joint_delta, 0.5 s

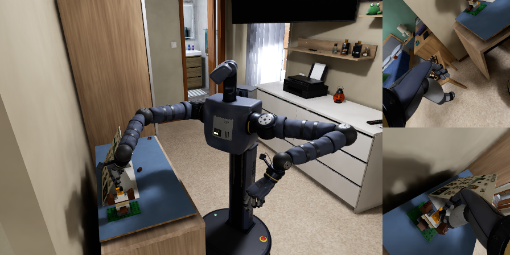R joints 98 19 -109 57 79 -107 132, 646 -254 954, -1 1 -100, -14 -99 -1, 4, tips 16 32 124, 17 57 125, 7 45 63, -10 43 56, -22 42 50. L joints 59 100 -67 133 85 -44 6, 388 334 934, 0 0 -100, -87 50 0, 43, tips 15 -18 125, 24 -75 125, 6 -76 125, -10 -40 66, -22 -39 60. Torso joints 652. Base. Camera 1202 710 1681, -69 -60 -40, -63 77 -5

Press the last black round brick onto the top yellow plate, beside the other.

R472491499461493508514496t503516495i502484494m500500501r500500500l500500500 L500500500500500500500500t500500500i500500500r500500500l500500500
